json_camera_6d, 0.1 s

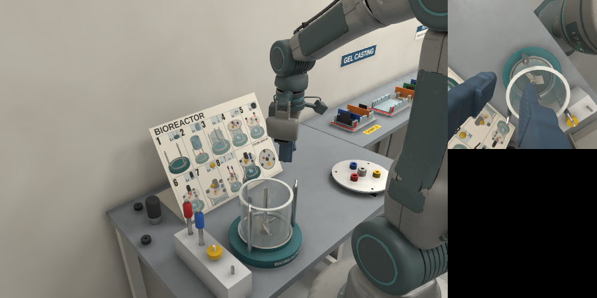R 155 17 858, 3 87 50, -32 48 -82, 35. Base. Camera 698, -4 -87 -49
{"arm": {"position": [0.155, 0.017, 0.858], "rotation": [0.946, 0.134, -0.296, -0.323, 0.478, -0.816], "gripper": 0.035}, "base": [0.000, 0.000, 0.000]}

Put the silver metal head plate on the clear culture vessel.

{"arm": {"position": [0.198, 0.003, 0.887], "rotation": [0.946, 0.127, -0.300, -0.323, 0.482, -0.814], "gripper": 0.035}, "base": [0.000, 0.000, 0.000]}
